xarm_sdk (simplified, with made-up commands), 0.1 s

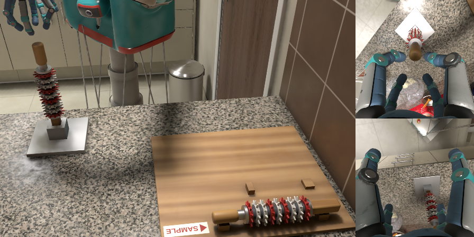R 350 60 1178, 0 0 -100, 0 100 0, 126, tips 0 -73 123, 72 0 123, 0 72 123, -72 0 123. L 448 270 1231, 0 0 -100, -80 60 0, 45, tips 0 29 123, 29 0 123, 0 -29 123, -29 0 123. Base. Camera 801 1115 1568, -57 -57 -59, -70 71 0
right.set_servo_cartesian([349.9, 60.2, 1177.7, -180.0, -0.1, 180.0])
right.set_gripper_position(850)
right.move_thumb(0.0, -72.6, 123.2)
right.move_index(72.4, 0.0, 123.3)
right.move_middle(0.0, 72.4, 123.3)
right.move_ring(-72.4, 0.0, 123.3)
left.set_servo_cartesian([448.0, 270.0, 1230.5, -179.9, 0.2, -127.2])
left.set_gripper_position(302)
left.move_thumb(0.0, 29.3, 123.0)
left.move_index(28.5, 0.0, 123.0)
left.move_middle(0.0, -29.0, 123.0)
left.move_ring(-29.1, 0.0, 123.5)
base.move(0.0, 0.0, 0.0)

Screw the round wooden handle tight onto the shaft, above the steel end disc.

right.set_servo_cartesian([349.5, 60.3, 1178.0, -180.0, -0.1, 180.0])
left.set_servo_cartesian([447.9, 270.4, 1259.3, -179.9, 0.2, -127.1])
left.set_gripper_position(304)
left.move_thumb(0.0, 28.6, 123.2)
left.move_index(28.9, 0.0, 123.1)
left.move_middle(0.0, -28.3, 122.8)
left.move_ring(-28.9, 0.0, 123.5)
base.move(0.1, 0.2, 0.0)
